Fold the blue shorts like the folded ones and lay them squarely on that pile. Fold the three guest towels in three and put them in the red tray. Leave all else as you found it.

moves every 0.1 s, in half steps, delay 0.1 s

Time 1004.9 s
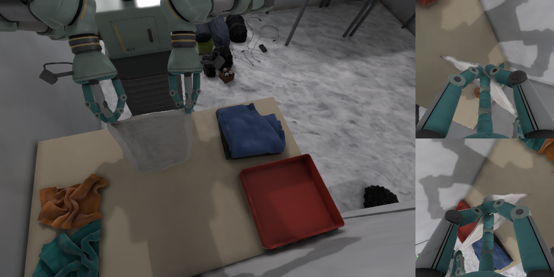C564 R445610317520573435481568571002t500496646i511500643m496510644e364577367 L491615330507574433521434428000t500509648i503495647m493497649e540585413

R499502503500516487500 L504478503495492487500
R498500501500512491500 L504484503497494490500
R498500501499508494500 L504486503499494494500
hold
L501496502
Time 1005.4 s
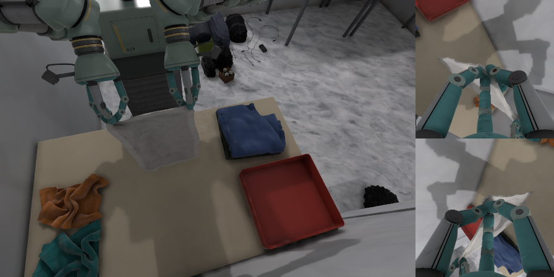C564 R445611317519571432497570572002t500496646i511500643m496510644e364578366 L492611330518571432519430432000t500509648i503495647m493497649e536580414

hold
hold
hold
hold
hold
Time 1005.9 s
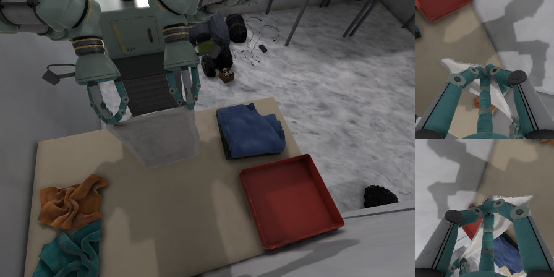C564 R445611317519570432498570571002t500496646i511500643m496510644e364578366 L492611330519571432519430432000t500509648i503495647m493497649e535580414

hold
hold
hold
hold
hold
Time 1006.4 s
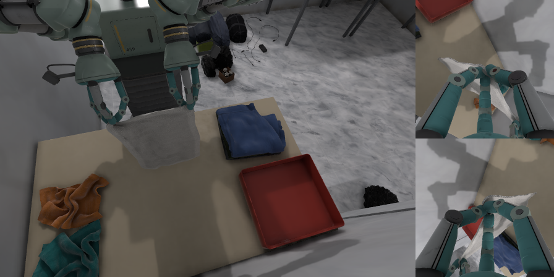C564 R445611317519570432498570571002t500496646i511500643m496510644e364578366 L492611330519571432519430432000t500509648i503495647m493497649e535580414

hold
hold
hold
hold
hold
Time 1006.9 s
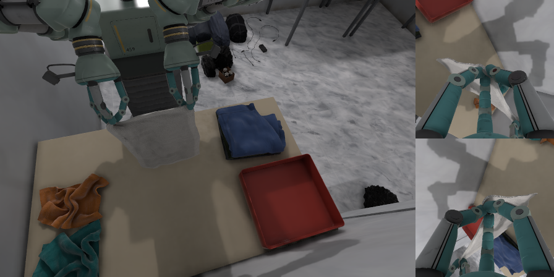C564 R445611317519570432498570571002t500496646i511500643m496510644e364578366 L492611330519571432519430432000t500509648i503495647m493497649e535580414

hold
hold
hold
hold
hold
hold
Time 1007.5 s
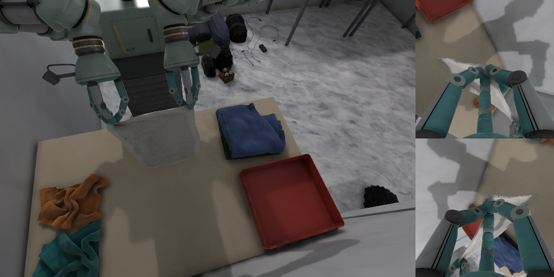C564 R445611317519570432498570571002t500496646i511500643m496510644e364578366 L492611330519571432519430432000t500509648i503495647m493497649e535580414

hold
hold
hold
hold
hold
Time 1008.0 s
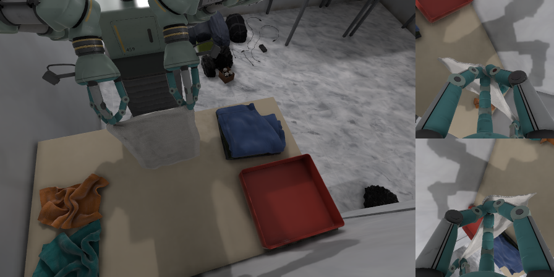C564 R445611317519570432498570571002t500496646i511500643m496510644e364578366 L492611330519571432519430432000t500509648i503495647m493497649e535580414

hold
hold
hold
hold
hold
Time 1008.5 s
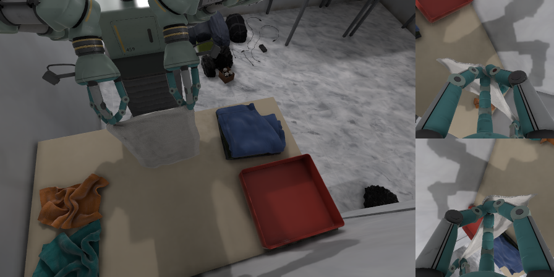C564 R445611317519570432498570571002t500496646i511500643m496510644e364578366 L492611330519571432519430432000t500509648i503495647m493497649e535580414

hold
R498496496 L501498497497500499500
R499494489497500499500 L502496492496500500500
R503492476493500499500 L505496477493500499500
R505490463490500499500 L508494464489500497500
R511486449486500499500 L510492447486500496500
R513486436482500496500 L510490435482500496500
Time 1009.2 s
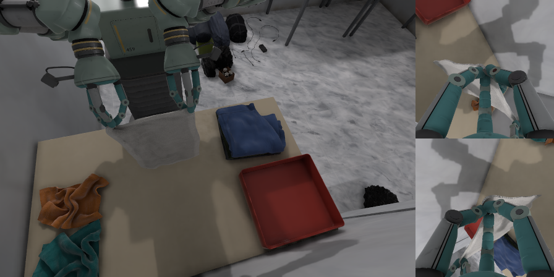C564 R446610313520568429499572569002t500496646i511500643m496510644e365579365 L493611326520568430518427434000t500509648i503495647m493497649e535581412

R515486428479500495500 L513492427479500495500
R515486423479500495500 L513494424478500494500
R515488423479500495500 L515494423478502494500
R517490422479500495500 L517494422478502494500e488528466
R518494424478500494500 L518496424477500495500
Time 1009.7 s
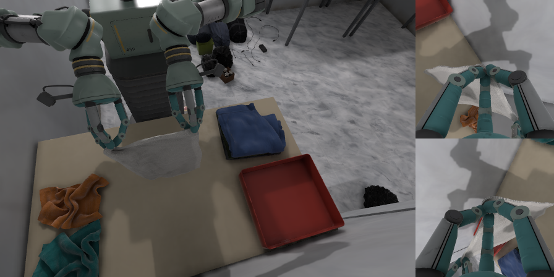C564 R449607297522557421502581559002t500496646i511500644m496510644e369583361 L496609310522557421515418445000t500509648i503495647m493497648e532585406

R518494424478500494500 L518496424477500495500
R518498424478500494500e531534478 L518498424478500494500
R518498424479500495500 L520500423480500493500
R519500426479500495500 L520502423481500494500
R519500426479500495500 L521502425479500495500
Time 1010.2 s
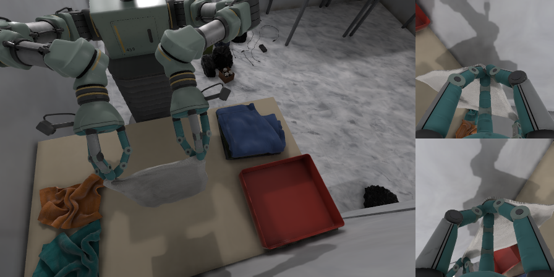C564 R454606279524543413505589545002t500496646i511500644m496510644e375590356 L500608292524542413511409459000t500509648i503495647m493497648e529592398

R519502426481500494500 L520502428479500495500
R518504429481500494500 L519502430481500494500
R516504437484500495500 L517502439484500495500
R513504449485500497500 L513502449486500496500
R509500466489500497500 L510500465489500497500
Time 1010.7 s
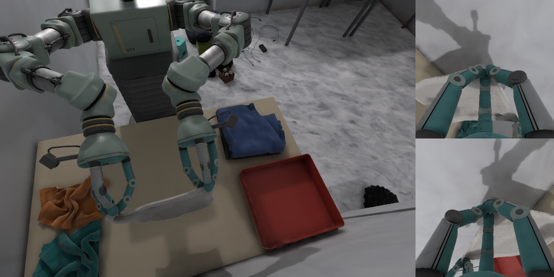C564 R458607262525530408509594533002t500496646i512500644m496510644e383599352 L504609275525529408508404472000t500509648i503495647m493497648e524601390

R506498481 L507498480492500498500
R501498493
R500498500497500499500 L500496500
hold
hold
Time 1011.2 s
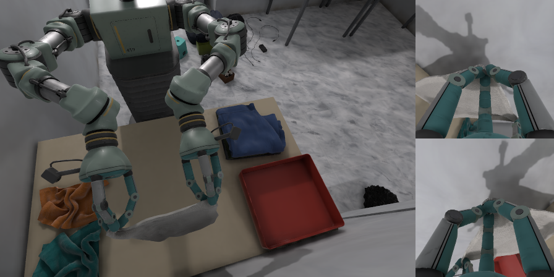C564 R460608256526525407510595528002t500496646i512500644m496510644e386602350 L506610269526524406506403477000t500509648i503495647m493497648e522605387

hold
hold
hold
B500502500
R497496504 B500508500
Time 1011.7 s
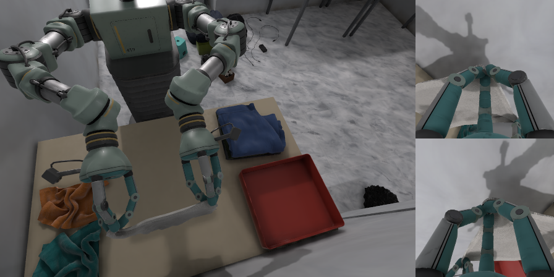C564 R460608256526525407510595528002t500496646i512500644m496510644e386603350 L506610269526524406506403477000t500509648i503495647m493497648e522605387

B500516500
B500525500
B500534500
B500542500
B500549500
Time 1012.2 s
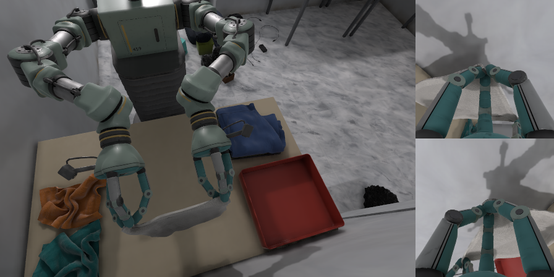C564 R469608258526525407510595528002t500496646i512500644m496510644e396603353 L515610271526524406506403477000t500509648i503495647m493497648e532605390

B500554500
B500559500
B500563500
B500566500
B500568500
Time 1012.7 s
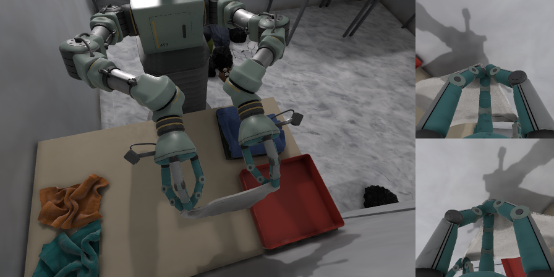C564 R497608266526525407510595528002t500496646i512500644m496510644e424603361 L543610279526524406506403477000t500509648i503495647m493497648e560605398

B500569501
B500569501
B500568500
B500565500
B500561500
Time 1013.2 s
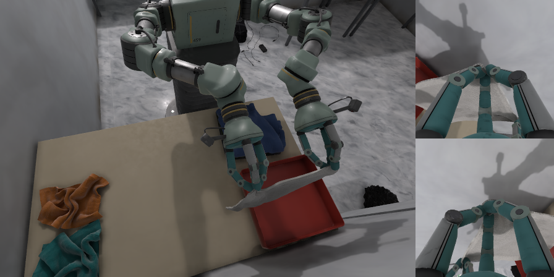C564 R534608276526525407510595528002t500496646i512500644m496510644e459603371 L580610289526524406507403477000t500509648i503495647m493497648e595605408

B500556500
B500550500
B500543500
B500536500
B500528500
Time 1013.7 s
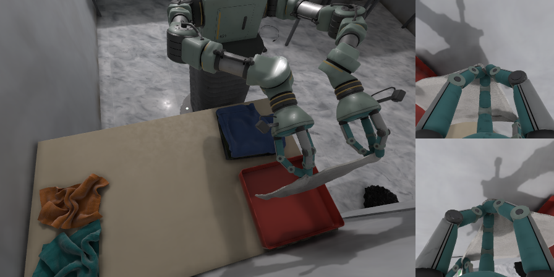C564 R562608284526525407510596528002t500496646i512500644m496510644e487603378 L608610297526524406507403477000t500509648i503495647m493497648e623605415

B500519500
B500511500
hold
hold
hold
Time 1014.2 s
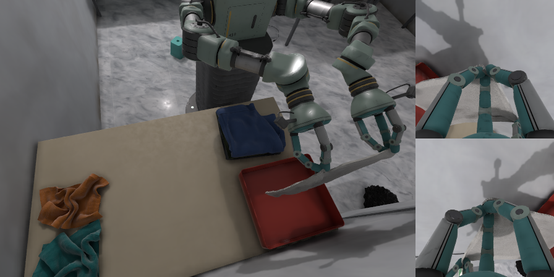C564 R571608287526525407510596528002t500496646i512500644m496510644e496603381 L617610300526524406507403477000t500509648i503495647m493497648e632605418

hold
hold
L503498505
hold
hold
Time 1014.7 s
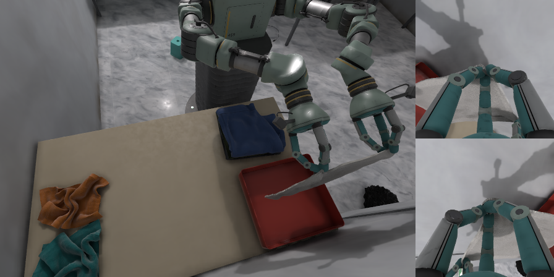C564 R570608287526525407510595528002t500496646i512500644m496510644e496603381 L616610299526524406507403477000t500509648i503495647m493497648e632605418

R497504504 L497504504
R497512504 L497512504
R498526505 L500526504
R499536507 L501536506
R499542507 L501544506
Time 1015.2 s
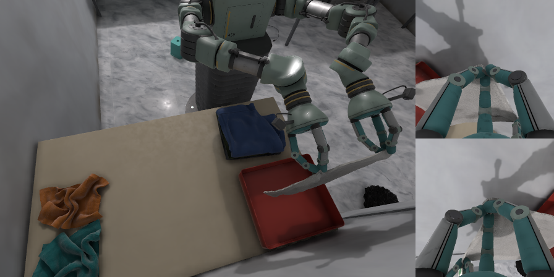C564 R570610287526524407510596528002t500496646i512500644m496510644e496604380 L616612300526524406506403477000t500509648i503495647m493497648e632606418

R499544507 L499544507
R499544507 L498544508
R499544507 L499542507e502518495
R501532506 L499534507e500512496
R501524506 L500524504e495504496
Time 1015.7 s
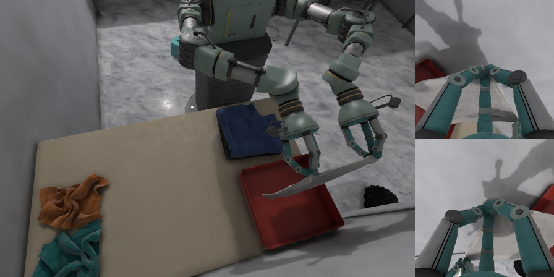C564 R570620287526525407510595528002t500496646i512500644m496510644e494609379 L616622300526524406506403477000t500509648i503495647m493497648e635611418

L498512505
R497502504
R497498504
hold
hold
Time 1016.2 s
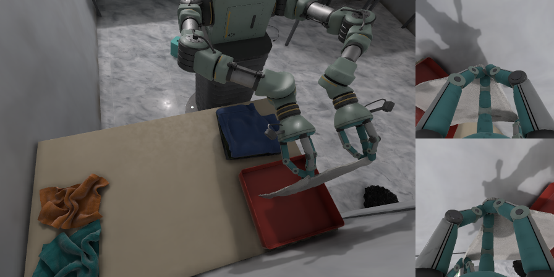C564 R570624288526524407510596528002t500496646i512500644m496510644e493610378 L616626301526524406506403477000t500509648i503495647m493497648e636611418

hold
hold
L499496503
hold
hold
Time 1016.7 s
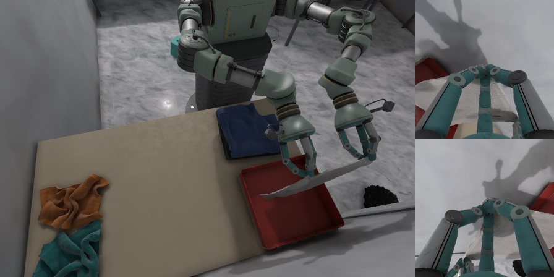C564 R570624288526525407510595528002t500496646i512500644m496510644e493611378 L616626301526524406507403477000t500509648i503495647m493497648e636611418

hold
R499498498 L499498498
R500498491497500499500 L501498493
R499500482 L502500483497500499500
R500502475495500498500 L502502474
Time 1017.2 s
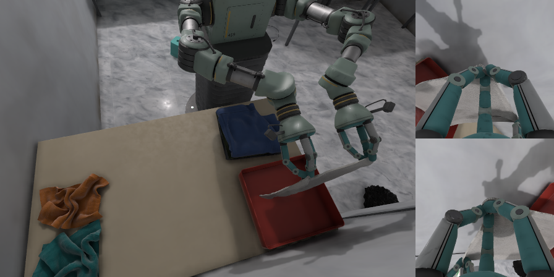C564 R571624287526524407510596528002t500496646i512500644m496510644e494611378 L616626300526524406507403477000t500509648i503495647m493497648e635611417

R500508470495500498500 L502508470495500498500
R500514470492500498500 L500512470493498499500e465522478
R498520480e519522497 L499520482e473516483
R499528494e513510500 L497526495497500499500e483512489
R497530506500500500500e507504501 L498530508e497514495
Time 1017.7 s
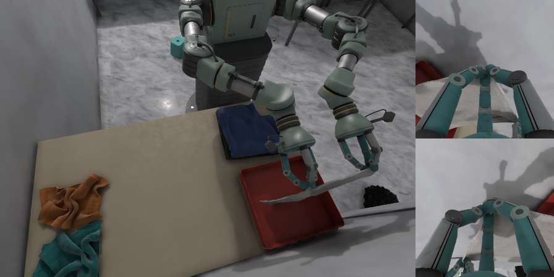C564 R571627280527520406511596524002t500496646i512500644m496510643e497616377 L617629293527521406506402480000t500509648i503495647m493497648e630614414

R495530516503500501500 L495530516504500500500
R492524527508500502500 L495526528508500502500
R490520535511500503500 L491518534511500503500
R487514543511500503500 L489514542511500503500
R486512546511500503500 L486512546511500503500
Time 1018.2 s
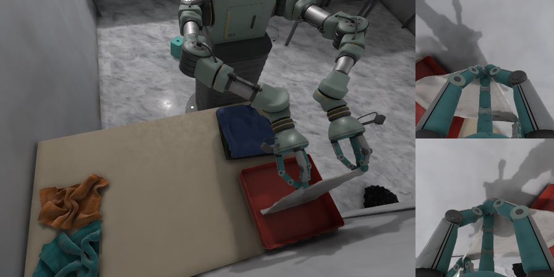C564 R570633284526524406511596527002t500496646i512500644m496510643e494615377 L616636296526524407507403477000t500509648i503495647m493497648e632614415

R485512544511500503500 L486512546511500503500
R488516541512500505500 L489514542511500503500
R489520538512500505500 L490518540513500502500
R491522537514500504500 L491520537514500504500
R491522537514500504500e492492502 L490522535514500504500
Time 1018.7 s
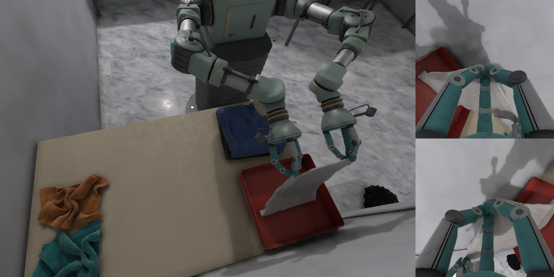C564 R567638293526532409508593535002t500496646i512500644m496510644e489611378 L613640306526533409509406469000t500509648i503495647m493497648e637611418

R491522537514500504500e493488504 L490522535512500505500
R488522536512500505500 L490524535514500504500
R488524536514500504500 L491524537514500504500
R490524535514500504500 L490524535513500502500e502494504
R491526534514500504500 L491524534513500502500
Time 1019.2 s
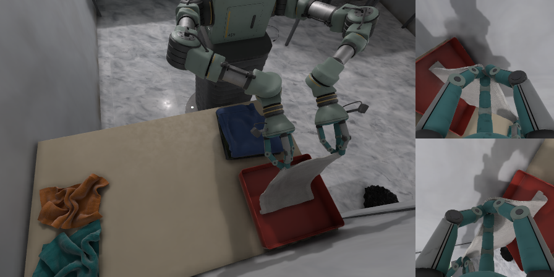C564 R565643300525541412505590543002t500496645i512500644m496510644e485609379 L611645312524542412512409460000t500509648i503495647m493497648e639609420

R490526533514500504500 L489524534514500504500
R490526533514500504500 L491526534514500504500
R490526533514500504500 L491526534514500504500
R490526533514500504500 L491526534514500504500
R490526533514500504500 L490526533514500504500
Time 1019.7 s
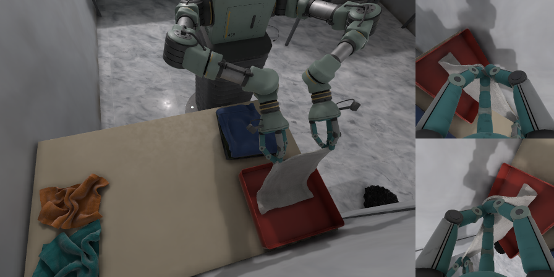C564 R563650308523552418503584554002t500496645i512500644m496510644e483608379 L609652320523552418514414450000t500509648i503495647m493497648e641608422

R489524531514502504500 L491526530514498504500
R492522527511500503500 L492522527511498503500
R494518522511500503500 L494518522511500503500
R495514516 L495512516
R497508511 L497508511505500502500
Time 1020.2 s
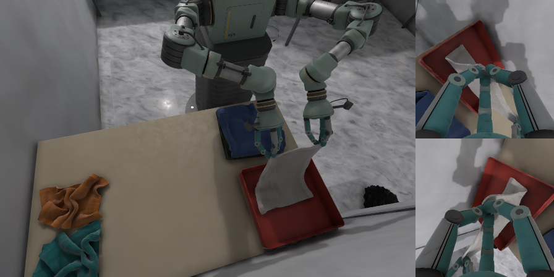C564 R561656314522560423501579561001t500496645i512500644m496510644e482608379 L607658326522560423516420443000t500509648i503495647m493497649e642608422

hold
hold
hold
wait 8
R501498502 L500496500
R503498496 L503498496
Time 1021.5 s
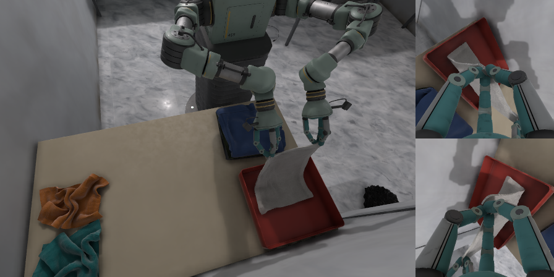C564 R561658315522561424501578563001t500496645i512500644m496510644e481608379 L607660328521562424517421441000t500509648i503495647m493497649e642608422

R503498489 L505498488497500499500
R506498481 L507498480
R508498473497500499500 L509498470495502498500
R511498466495500498500 L510500465495502498500
R511500462 L511502462494500497500
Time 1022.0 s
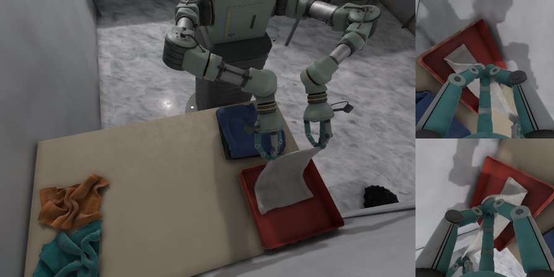C564 R562658311522561424501578562001t500496645i512500644m496510644e483610378 L608660324521561423517420442000t500509648i503495647m493497649e641610421

R510502460493500499500 L511506462492500498500
R510506460492500498500 L511508462492500498500
R510512460492500498500 L511512462492500498500e481526481
R511518462492500498500 L513516461492500498500
R511518462492500498500 L511518462492500498500
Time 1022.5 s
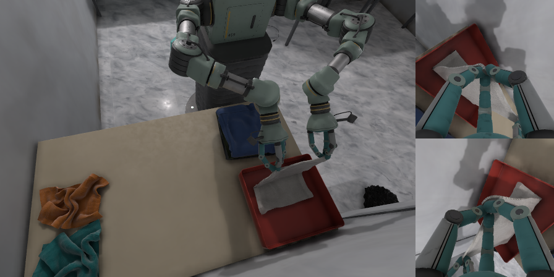C564 R565660302522557421502581558001t500496645i512500644m496510644e487615377 L610662314522556420515417446000t500509648i503495647m493497649e638615418

R510520465492500498500 L509522463493500499500
R510522465 L510520465493500499500
R509524466495500498500 L510524467493500499500
R508526468493500499500e532536496 L509524470494500497500
R509528470492500498500e535534497 L509528470494500497500
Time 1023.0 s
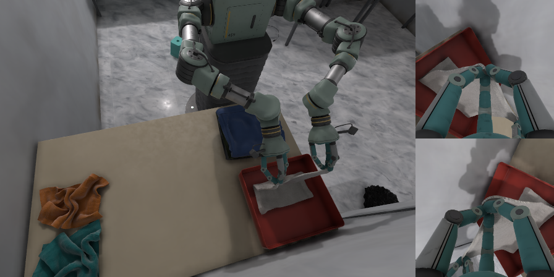C564 R567665293523553418503584555001t500496645i512500644m496510644e493622375 L613667305523552417514414450000t500509648i503495647m493497648e634622414

R507530471492500498500e535538497 L509528470494500497500
R507530471e533546498 L509532470493500499500
R507532471495500498500e536550499 L508532473493500499500
R508532473495500498500e539544501 L510530472495500498500
R509534475495500498500e540546503 L508532473495500498500
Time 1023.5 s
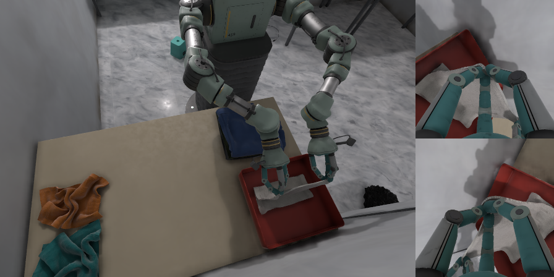C564 R569672285524548416504586551001t500496645i512500644m496510643e498629375 L615674298524547415513412454000t500509648i503495647m493497649e630630411

R506530474495500498500 L509532475495500498500
R506530474495500498500 L507530476495500498500
R505532477495500498500 L508534477495500498500
R506532478 L506532478
R506528481496500500500 L506526481
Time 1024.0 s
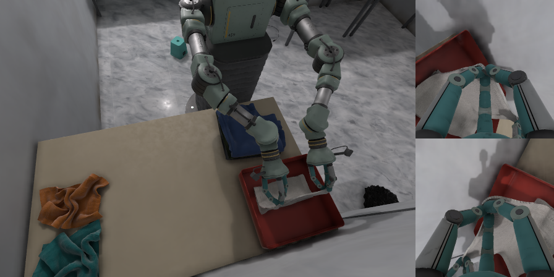C564 R571680278524545414505588547001t500496645i512500644m496510643e505638376 L617682291524544414512410457000t500509648i503495647m493497649e623639408

R504522486 L503522485497500499500
R501514493496500500500 L502514492
R499508498 L502508499497500499500
L500502504497500499500
hold
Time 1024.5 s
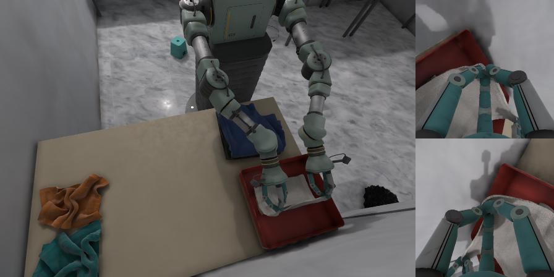C564 R572685274524543413505589545001t500496645i512500644m496510643e512645378 L618687286524543413511410459000t500509648i503495647m493497649e615646407

hold
hold
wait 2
R496494509 L500494512
hold
hold
